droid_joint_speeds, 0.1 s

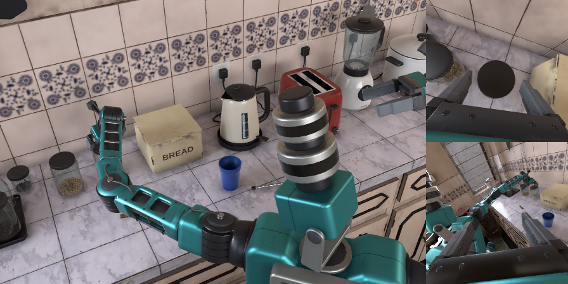R joints 90 27 -36 80 -41 89 -22, 388 -50 501, -38 89 -26, 92 33 -21, 94. L joints 75 80 -64 54 -117 65 30, 442 777 170, 35 50 -79, 82 -58 0, 94. Torso joints 230. Camera -541 2 1060, 74 28 -61, 33 -94 -4

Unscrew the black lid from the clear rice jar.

[0.00, 0.00, 0.00, 0.01, 0.00, 0.00, 0.01, 0.00, -0.04, -0.23, 0.00, -0.48, 0.05, -0.21, -0.23, 0.00, 0.000]
